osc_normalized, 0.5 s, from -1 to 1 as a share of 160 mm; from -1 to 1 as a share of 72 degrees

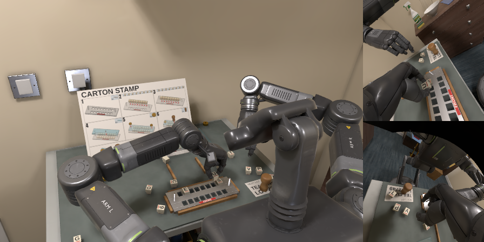R 445 -218 122, -3 2 -100, -87 49 4, 18, tips 15 24 124, 15 70 126, 6 43 74, -10 40 66, -21 39 59. L 412 -65 81, 1 -4 -100, -16 99 -4, 6, tips 16 -32 125, 16 -61 125, 7 -45 63, -10 -42 57, -22 -42 51. Base. Camera -206 332 723, 78 -34 -52, -38 -92 4

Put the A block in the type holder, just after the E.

[0.004, -0.040, -0.320, 0.005, 0.009, 0.000, 0.62, 0.000, 0.000, 0.000, 0.000, 0.000, 0.000, 0.000, 0.000, 0.000, 0.000, 0.000, 0.000, 0.000, 0.000, 0.000, 0.046, 0.075, -0.185, -0.003, -0.002, -0.095, 1.00, -0.004, -0.001, -0.006, 0.000, 0.000, 0.000, 0.000, 0.000, 0.000, -0.006, -0.004, -0.005, 0.000, 0.000, 0.000, 0.000, 0.000, 0.000]
